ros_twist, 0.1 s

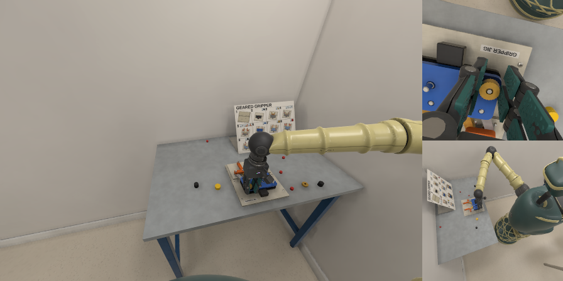R 537 -154 61, 0 0 -100, -17 99 0, 26. Base. Camera 138 3 576, 82 3 -57, 4 -100 0

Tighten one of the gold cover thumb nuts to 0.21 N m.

twist: {linear: {x: 0.006, y: 0.024, z: 0.000}, angular: {x: 0.00, y: 0.01, z: -1.92}}
gripper: {position: 0.000}
cmd_vel: {linear: {x: 0.000, y: 0.000}, angular: {z: 0.00}}
